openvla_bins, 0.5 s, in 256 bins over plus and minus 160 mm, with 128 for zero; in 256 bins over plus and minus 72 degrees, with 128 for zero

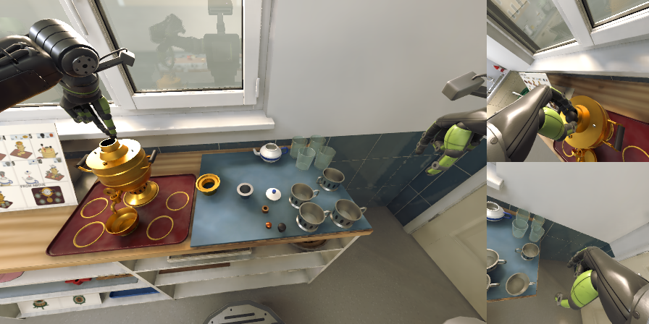R 407 -7 370, 1 75 67, 39 -61 68, 38, tips 15 10 124, 15 84 125, 6 43 74, -10 40 66, -22 39 60. L -379 -94 469, 0 75 67, 83 38 -42, 18, tips 15 -28 124, 24 -61 126, 7 -62 125, -10 -43 57, -22 -42 51. Base. Head -6 42. Camera 546, 0 -74 -67

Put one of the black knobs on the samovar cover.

127 128 127 128 128 128 101 128 128 128 128 128 128 128 128 128 128 128 128 128 128 128 66 150 140 128 129 129 8 128 128 128 128 128 128 128 128 128 128 128 128 128 128 128 128 128 128 128 128
